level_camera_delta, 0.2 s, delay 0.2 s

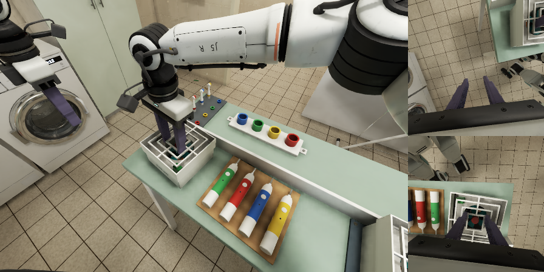R -85 376 302, 0 100 0, -75 0 66, 51. L -373 319 352, 0 100 0, 77 0 -64, 45. Base. Camera 1322, 0 75 66, 100 0 0

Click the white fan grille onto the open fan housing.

R500518500500499500490 L500500500500500500500
